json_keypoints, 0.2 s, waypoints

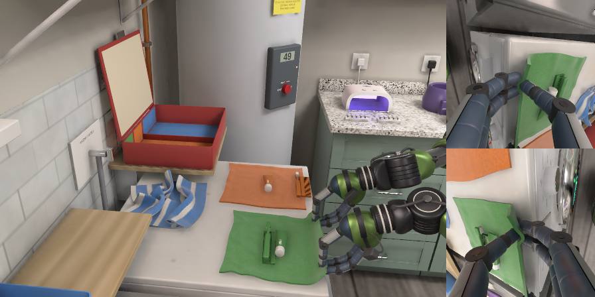R 413 -82 36, 52 0 -85, -85 1 -52, 0, tips 0 -8 147, 12 7 149, -12 6 148. L 413 90 36, 51 -1 -86, 86 0 51, 0, tips 0 7 146, 12 -8 147, -12 -8 148. Base. Camera 561 791 628, 11 -90 -42, -99 -13 1
{"right": {"points": [350.1, -82.2, 138.3, 421.1, -82.3, 41.1, 404.0, -82.1, 30.6], "thumb": [0.0, -8.5, 146.8], "index": [11.5, 6.7, 148.7], "middle": [-11.5, 6.4, 147.8]}, "left": {"points": [351.0, 91.0, 138.9, 421.3, 90.1, 41.1, 404.1, 90.1, 30.8], "thumb": [0.0, 6.7, 145.9], "index": [11.5, -7.8, 147.4], "middle": [-11.5, -7.5, 147.5]}, "base": [0.0, 0.0, 0.000]}

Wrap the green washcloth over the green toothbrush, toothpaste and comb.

{"right": {"points": [370.7, -82.3, 157.6, 430.9, -81.9, 53.3, 412.8, -81.8, 44.8], "thumb": [0.0, 5.5, 139.8], "index": [11.5, -6.3, 142.7], "middle": [-11.5, -3.6, 142.8]}, "left": {"points": [371.7, 89.9, 158.1, 431.3, 89.5, 53.4, 413.1, 89.4, 45.0], "thumb": [0.0, -4.2, 140.9], "index": [11.5, 2.2, 143.4], "middle": [-11.5, 2.4, 143.5]}, "base": [0.0, -0.1, 0.000]}
